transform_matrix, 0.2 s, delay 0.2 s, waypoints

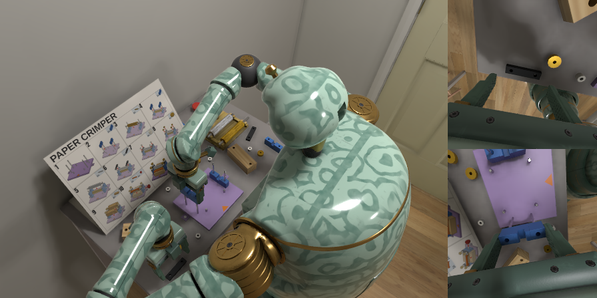R 377 82 117, 0 0 -100, -100 0 0, 72. L 287 254 56, -20 1 -98, -1 -100 0, 87. Base. Camera -37 448 996, 39 -50 -78, -78 -62 1
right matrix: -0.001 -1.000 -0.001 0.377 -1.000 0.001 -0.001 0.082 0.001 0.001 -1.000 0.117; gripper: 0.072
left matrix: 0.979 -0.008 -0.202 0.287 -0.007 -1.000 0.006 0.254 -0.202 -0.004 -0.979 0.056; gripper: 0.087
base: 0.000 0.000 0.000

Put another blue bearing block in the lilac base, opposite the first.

right matrix: -0.001 -1.000 -0.001 0.377 -1.000 0.001 -0.001 0.081 0.001 0.001 -1.000 0.111; gripper: 0.060
left matrix: 0.980 -0.002 -0.200 0.287 -0.001 -1.000 0.005 0.254 -0.200 -0.005 -0.980 0.056
